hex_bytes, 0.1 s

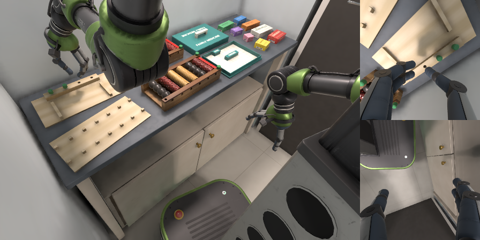R 348 625 492, -11 98 18, -50 -21 84, 126, tips 0 -75 146, 12 74 147, -12 74 147. L -342 459 603, 1 100 0, -100 1 7, 19, tips 0 19 146, 12 -17 146, -12 -17 146. Base. Camera 1350, 4 76 65, 100 -5 0

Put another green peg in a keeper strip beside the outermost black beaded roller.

80080080080080080000080080080080080080080080080082288484C800800800D7F800800800800800800800800800800800800
